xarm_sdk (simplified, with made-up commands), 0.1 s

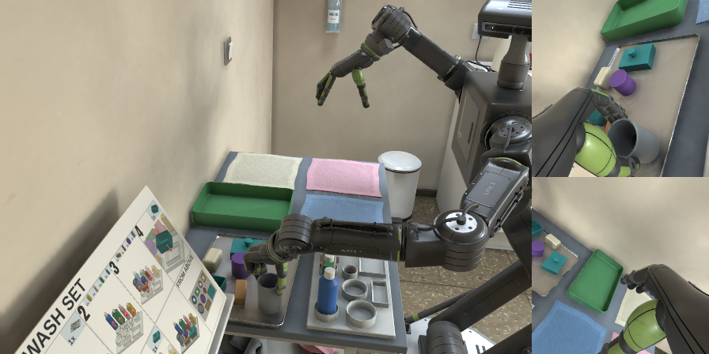R 426 27 393, 0 0 -100, 100 0 0, 96, tips 15 -12 123, 21 106 124, 4 106 125, -13 107 122, -28 104 102. L 556 401 84, 0 0 -100, -73 69 0, 49, tips 15 -10 124, 24 -73 125, 7 -74 125, -10 -41 58, -21 -41 53. Base. Camera 422 1255 818, 15 -87 -47, -99 -17 1
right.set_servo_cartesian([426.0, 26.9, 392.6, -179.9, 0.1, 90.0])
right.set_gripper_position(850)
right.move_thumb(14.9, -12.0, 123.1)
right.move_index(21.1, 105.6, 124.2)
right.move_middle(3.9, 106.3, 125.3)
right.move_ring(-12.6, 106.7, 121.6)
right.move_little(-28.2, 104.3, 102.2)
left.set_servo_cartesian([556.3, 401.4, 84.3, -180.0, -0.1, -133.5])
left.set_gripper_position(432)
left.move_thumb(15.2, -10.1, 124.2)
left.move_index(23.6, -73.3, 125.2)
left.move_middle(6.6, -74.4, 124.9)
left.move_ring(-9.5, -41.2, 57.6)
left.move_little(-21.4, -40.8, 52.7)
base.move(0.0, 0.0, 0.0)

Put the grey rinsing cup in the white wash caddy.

right.set_servo_cartesian([426.0, 26.7, 392.6, -179.9, 0.2, 90.0])
left.set_servo_cartesian([553.2, 401.9, 105.7, -179.9, -0.1, -133.4])
left.set_gripper_position(300)
left.move_thumb(16.0, -26.0, 122.5)
left.move_index(22.7, -64.9, 123.5)
left.move_middle(6.5, -67.0, 123.1)
left.move_ring(-10.5, -42.2, 56.6)
left.move_little(-21.4, -41.8, 50.7)
base.move(0.0, -0.2, 0.0)
